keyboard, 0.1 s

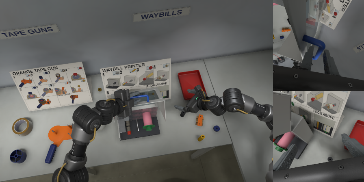R 232 1035 441, -53 71 46, 65 -1 76, 110. L -15 871 385, 59 58 56, -11 -63 77, 25. Camera 1293, -2 90 43, 100 2 0

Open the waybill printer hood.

L> a1 z2
